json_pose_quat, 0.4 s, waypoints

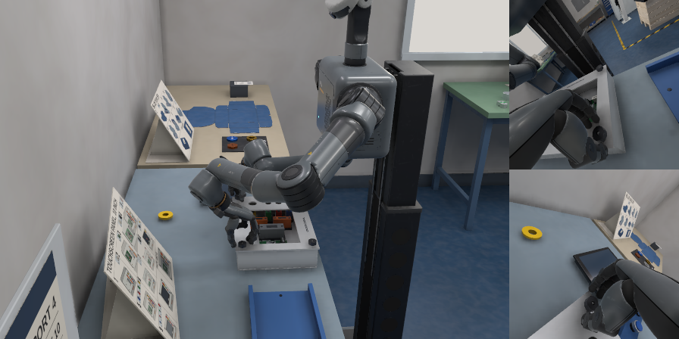R 385 -157 94, 1 0 -100, 41 -91 0, 36, tips 16 21 124, 26 73 125, 6 72 124, -13 40 65. L 385 148 94, -1 1 -100, 92 39 -1, 37, tips 17 -19 123, 26 -73 124, 6 -73 124, -13 -40 65. Base. Camera 451 1497 928, -7 -91 -41, -100 7 1
{"right": {"position": [0.385, -0.157, 0.094], "rotation": [0.001, 0.978, 0.209, 0.002], "gripper": 0.036, "thumb": [0.016, 0.021, 0.124], "index": [0.026, 0.073, 0.125], "middle": [0.006, 0.072, 0.124], "ring": [-0.013, 0.040, 0.065]}, "left": {"position": [0.385, 0.148, 0.094], "rotation": [0.007, -0.551, -0.835, 0.001], "gripper": 0.037, "thumb": [0.017, -0.019, 0.123], "index": [0.026, -0.073, 0.124], "middle": [0.006, -0.073, 0.124], "ring": [-0.013, -0.040, 0.065]}, "base": [0.000, 0.000, 0.000]}

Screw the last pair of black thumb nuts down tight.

{"right": {"position": [0.385, -0.158, 0.096], "rotation": [0.002, 0.824, 0.567, 0.001], "thumb": [0.017, 0.021, 0.124], "ring": [-0.013, 0.040, 0.067]}, "left": {"position": [0.385, 0.150, 0.095], "rotation": [0.008, -0.189, -0.982, -0.002], "gripper": 0.036, "thumb": [0.017, -0.020, 0.123], "index": [0.026, -0.072, 0.124], "ring": [-0.013, -0.041, 0.067]}}
